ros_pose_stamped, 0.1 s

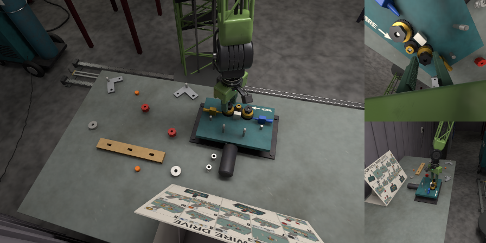R 789 -111 940, 0 0 -100, 55 -83 0, 34. Base. Camera 1264 -305 1648, -54 3 -84, 20 97 -10
pose: {position: {x: 0.7889, y: -0.1113, z: 0.9395}, orientation: {x: -0.958, y: -0.287, z: 0.000, w: 0.002}}
gripper: {position: 0.0343}
base: {forward: 0.0000, left: 0.0000, turn_left: 0.000}

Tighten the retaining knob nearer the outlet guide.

pose: {position: {x: 0.7889, y: -0.1115, z: 0.9393}, orientation: {x: -0.896, y: -0.443, z: 0.000, w: 0.002}}
gripper: {position: 0.0348}
base: {forward: 0.0000, left: 0.0001, turn_left: 0.000}
